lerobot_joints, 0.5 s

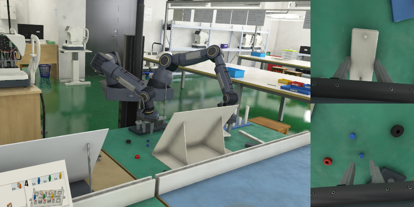R joints 14 80 43 70 -60 70 -105, 525 -54 821, -22 13 -97, -53 -85 1, 32. L joints 33 61 7 71 -36 49 -5, 499 433 780, -10 0 -99, 0 100 0, 51. Torso joints 584. Base. Camera 1974 -493 1389, -92 30 -26, 29 95 7
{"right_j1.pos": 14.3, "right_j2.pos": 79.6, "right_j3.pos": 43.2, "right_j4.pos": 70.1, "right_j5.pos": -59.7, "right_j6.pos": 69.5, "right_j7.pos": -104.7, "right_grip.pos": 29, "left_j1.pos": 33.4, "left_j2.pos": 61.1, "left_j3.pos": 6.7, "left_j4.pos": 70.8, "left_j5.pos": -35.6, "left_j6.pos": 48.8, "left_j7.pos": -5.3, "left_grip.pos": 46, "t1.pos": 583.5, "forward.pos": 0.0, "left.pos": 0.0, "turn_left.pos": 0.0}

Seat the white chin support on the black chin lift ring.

{"right_j1.pos": 14.3, "right_j2.pos": 79.6, "right_j3.pos": 43.2, "right_j4.pos": 70.1, "right_j5.pos": -59.7, "right_j6.pos": 69.5, "right_j7.pos": -104.7, "right_grip.pos": 29, "left_j1.pos": 31.9, "left_j2.pos": 56.4, "left_j3.pos": 7.0, "left_j4.pos": 75.4, "left_j5.pos": -35.5, "left_j6.pos": 49.6, "left_j7.pos": -5.3, "left_grip.pos": 38, "t1.pos": 583.6, "forward.pos": 0.0, "left.pos": -0.1, "turn_left.pos": 0.0}
